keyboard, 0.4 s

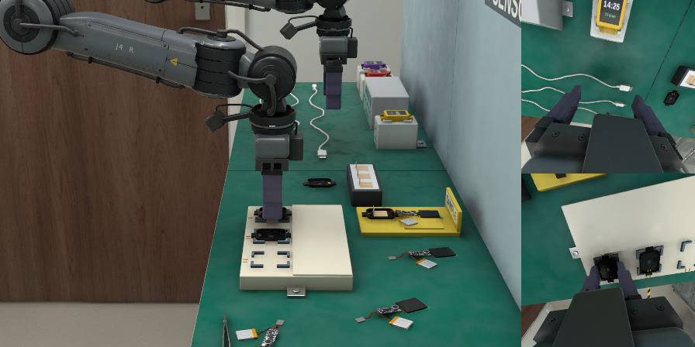R 12 480 1144, -1 100 0, -4 0 -100, 34. L 135 412 1535, 0 100 0, -3 0 -100, 94. Base. Camera 521, 0 35 94, 100 1 0

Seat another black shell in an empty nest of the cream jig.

R> f2 z15
